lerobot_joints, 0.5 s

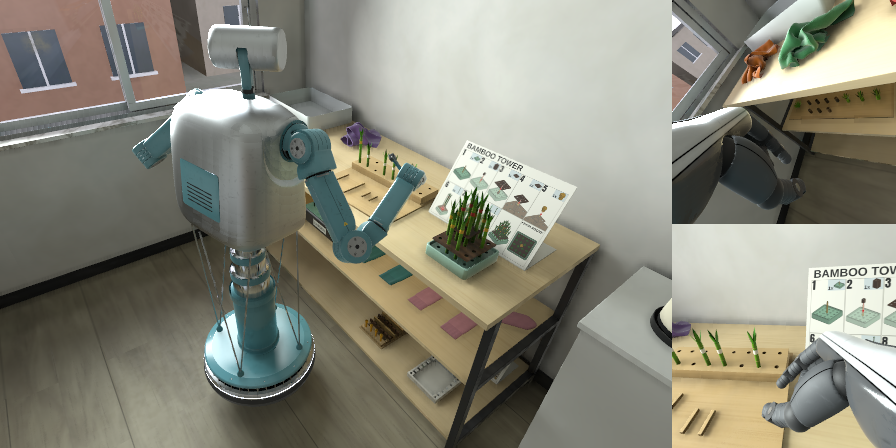R joints -7 35 33 126 65 -70 39, 432 -357 163, 27 65 -71, 93 -38 0, 13, tips 15 27 125, 15 66 125, 6 44 74. L joints -29 39 36 129 29 -75 38, 325 500 58, 0 0 -100, -82 -57 0, 12, tips 15 -27 124, 15 -67 125, 6 -43 74. Torso joints 295. Base. Camera -726 -954 879, 65 50 -57, 62 -78 2
{"right_j1.pos": -6.6, "right_j2.pos": 35.2, "right_j3.pos": 32.5, "right_j4.pos": 125.5, "right_j5.pos": 65.1, "right_j6.pos": -69.8, "right_j7.pos": 38.8, "right_grip.pos": 13, "right_thumb_x.pos": 15.4, "right_thumb_y.pos": 27.4, "right_thumb_z.pos": 124.6, "right_index_x.pos": 15.1, "right_index_y.pos": 66.0, "right_index_z.pos": 125.5, "right_middle_x.pos": 6.2, "right_middle_y.pos": 43.8, "right_middle_z.pos": 73.9, "left_j1.pos": -28.7, "left_j2.pos": 39.4, "left_j3.pos": 35.6, "left_j4.pos": 129.1, "left_j5.pos": 29.3, "left_j6.pos": -74.7, "left_j7.pos": 38.3, "left_grip.pos": 13, "left_thumb_x.pos": 15.4, "left_thumb_y.pos": -27.5, "left_thumb_z.pos": 124.1, "left_index_x.pos": 15.2, "left_index_y.pos": -66.8, "left_index_z.pos": 125.5, "left_middle_x.pos": 6.2, "left_middle_y.pos": -43.1, "left_middle_z.pos": 73.6, "t1.pos": 295.5, "forward.pos": 0.0, "left.pos": 0.0, "turn_left.pos": 0.0}

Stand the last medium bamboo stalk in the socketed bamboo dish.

{"right_j1.pos": 20.5, "right_j2.pos": 37.2, "right_j3.pos": 6.0, "right_j4.pos": 115.7, "right_j5.pos": 57.2, "right_j6.pos": -71.7, "right_j7.pos": 46.2, "right_grip.pos": 13, "right_thumb_x.pos": 15.8, "right_thumb_y.pos": 27.6, "right_thumb_z.pos": 124.6, "right_index_x.pos": 14.9, "right_index_y.pos": 65.7, "right_index_z.pos": 125.4, "right_middle_x.pos": 6.2, "right_middle_y.pos": 43.5, "right_middle_z.pos": 73.9, "left_j1.pos": -28.7, "left_j2.pos": 39.3, "left_j3.pos": 35.5, "left_j4.pos": 129.0, "left_j5.pos": 29.2, "left_j6.pos": -74.5, "left_j7.pos": 38.2, "left_grip.pos": 13, "left_thumb_x.pos": 15.5, "left_thumb_y.pos": -27.7, "left_thumb_z.pos": 124.1, "left_index_x.pos": 15.1, "left_index_y.pos": -65.6, "left_index_z.pos": 125.5, "left_middle_x.pos": 6.1, "left_middle_y.pos": -43.3, "left_middle_z.pos": 73.9, "t1.pos": 296.1, "forward.pos": 0.0, "left.pos": -0.1, "turn_left.pos": 0.0}
